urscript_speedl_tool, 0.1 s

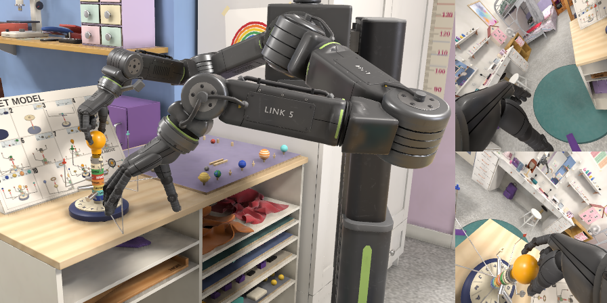R -320 330 1273, 0 100 0, -76 0 -65, 23, tips -8 13 104, 31 60 105, 5 38 59, -8 35 52, -18 34 48. L -124 309 777, 0 100 0, 100 0 3, 81, tips 13 10 103, 18 -89 104, 3 -90 105, -11 -90 102, -24 -88 86. Base. Camera 525, 1 27 96, 100 -2 0

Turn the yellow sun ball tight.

speedl(in_tool([0.000, 0.000, 0.000, 0.00, 0.00, 0.00]), a=5) # right
rq_move(248) # right
set_thumb([0.028, 0.013, 0.005]) # right
set_index([-0.015, -0.024, -0.003]) # right
set_middle([0.000, 0.000, 0.000]) # right
set_ring([0.000, 0.000, 0.000]) # right
set_little([0.000, 0.000, 0.000]) # right
speedl(in_tool([0.000, 0.000, 0.000, 0.00, 0.00, 0.00]), a=5) # left
rq_move(0) # left
set_thumb([0.000, 0.000, 0.000]) # left
set_index([0.000, 0.000, 0.000]) # left
set_middle([0.000, 0.000, 0.000]) # left
set_ring([0.000, 0.000, 0.000]) # left
set_little([0.000, 0.000, 0.000]) # left
set_base([0.000, 0.000, 0.00])
